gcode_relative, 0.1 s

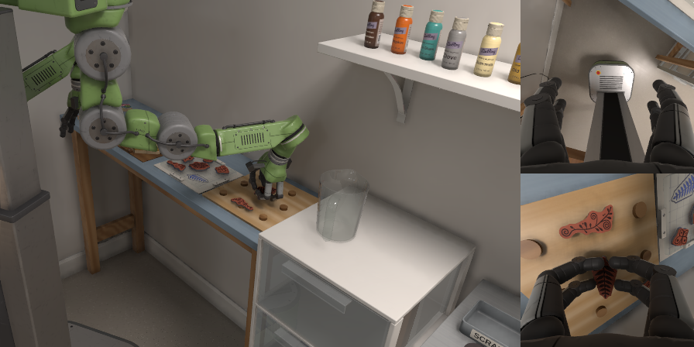R 414 -476 41, 20 34 -92, 63 67 39, 5, tips 19 -11 127, 18 10 129, -18 17 129, -18 -25 132. L 315 45 149, 0 0 -100, 0 -100 0, 126, tips 18 74 147, 18 -74 147, -18 -74 147, -18 74 147. Base. Camera -806 -842 784, 84 26 -47, 33 -94 7

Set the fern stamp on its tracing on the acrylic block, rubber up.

T1 G91 G1 X1.5 Y8.1 Z3.8 A-0.3 B1.5 C-2.5 S0.0
